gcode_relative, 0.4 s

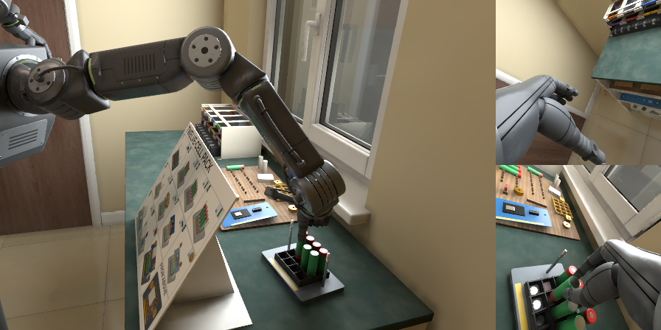R 161 -708 96, 9 9 -99, 99 -10 8, 7, tips 14 24 105, 13 51 106, 6 38 55, -8 36 49, -18 34 45. L 446 227 348, 0 0 -100, -100 0 0, 81, tips 13 10 103, 18 -89 104, 3 -90 105, -11 -90 102, -24 -88 86. Base. Camera -478 -746 500, 90 24 -38, 28 -96 6

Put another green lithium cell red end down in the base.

T1 G91 G1 X-0.2 Y-0.6 Z-11.0 A0.0 B0.0 C0.0 S0.0
T2 G91 G1 X0.1 Y0.5 Z-0.1
